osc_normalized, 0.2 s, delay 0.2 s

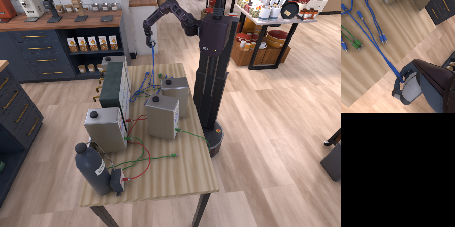R -101 -561 1055, -47 52 -72, 40 -60 -70, 0, tips 15 30 90, 17 39 90, 5 38 53, -9 36 47, -18 35 42. Base. Camera 1309 255 1830, -64 -30 -71, -42 91 0

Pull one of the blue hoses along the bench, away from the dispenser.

[-0.082, -0.026, -0.201, -0.029, -0.038, -0.013, 1.00, 0.000, 0.000, 0.000, 0.000, 0.000, 0.000, 0.000, 0.000, 0.000, 0.000, 0.000, 0.000, 0.000, 0.000, 0.000, 0.000, 0.000, 0.000]
